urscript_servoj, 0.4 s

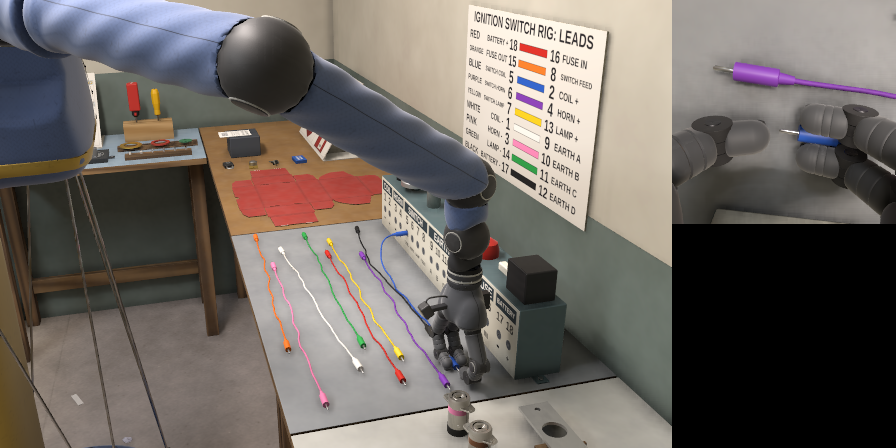R joints 83 54 -117 78 -58 2 23, 770 -564 4, -1 -1 -100, -5 100 -1, 19, tips 0 -21 159, 15 20 160, -15 20 160. Torso joints 848. Base. Camera 274 -1563 737, 24 89 -37, 96 -27 -2
servoj([1.4571, 0.9389, -2.0458, 1.3654, -1.0098, 0.0337, 0.4041])
rq_move(224)
set_thumb([0.000, -0.021, 0.159])
set_index([0.015, 0.020, 0.160])
set_middle([-0.015, 0.020, 0.160])
set_torso([0.848])
set_base([0.000, 0.000, 0.0000])

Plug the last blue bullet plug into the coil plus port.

servoj([1.4638, 0.9556, -2.0037, 1.3931, -1.0563, 0.0157, 0.5728])
set_index([0.015, 0.021, 0.160])
set_base([0.000, 0.000, -0.0002])
